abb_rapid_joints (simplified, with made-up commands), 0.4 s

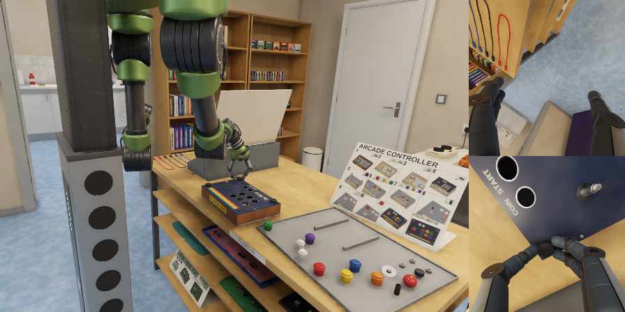R joints -49 35 58 -39 -85 -101, 523 192 875, -1 0 -100, -87 49 1, 19, tips 0 -21 144, 12 15 146, -12 15 146. L joints 69 -9 127 -30 -114 -46, 165 595 941, 16 53 -83, -85 -36 -39, 126, tips 0 75 145, 12 -74 147, -12 -74 147. Torso joints 665. Base. Camera -236 -837 1366, 55 78 -29, 82 -57 4
T_ROB_R: MoveAbsJ [-49.3,34.5,58.5,-38.6,-85.2,-101.0], v10, fine, tool0;
T_ROB_R: g_MoveTo 19.0;
T_ROB_R: Set_thumb [0.0,-20.8,143.8];
T_ROB_R: Set_index [11.5,15.4,145.9];
T_ROB_R: Set_middle [-11.5,15.4,146.1];
T_ROB_L: MoveAbsJ [69.0,-9.0,126.6,-29.9,-113.5,-46.0], v10, fine, tool0;
T_ROB_L: g_MoveTo 126.1;
T_ROB_L: Set_thumb [0.0,75.2,145.4];
T_ROB_L: Set_index [11.5,-74.1,146.5];
T_ROB_L: Set_middle [-11.5,-74.1,146.5];
Set_torso [665.1];
Set_base [0.0,0.0,0.0];

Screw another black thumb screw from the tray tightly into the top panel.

T_ROB_R: MoveAbsJ [-44.6,25.2,73.8,-10.3,-60.6,-164.1], v300, fine, tool0;
T_ROB_R: g_MoveTo 22.0;
T_ROB_R: Set_thumb [0.0,-24.1,144.9];
T_ROB_R: Set_index [11.5,15.5,145.8];
T_ROB_R: Set_middle [-11.5,16.4,146.1];
T_ROB_L: MoveAbsJ [69.0,-8.9,126.4,-29.9,-113.5,-46.0], v10, fine, tool0;
Set_base [0.1,0.0,0.0];
